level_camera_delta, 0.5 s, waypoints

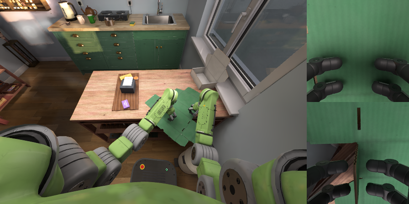R 326 701 370, 7 99 8, -72 0 69, 22, tips 18 -20 130, 18 18 130, -18 18 130, -18 -18 130. L 111 736 376, 4 100 -3, 70 -5 -71, 40, tips 18 28 131, 18 -28 131, -18 -28 130, -18 28 131. Base. Camera 1518, 0 82 57, 100 0 0

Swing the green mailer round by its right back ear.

R501502501500500500492t500506500i500496501m500496501r500504501 L498511499498501499508t500500500i500492504m500489506r500500500 B500500500
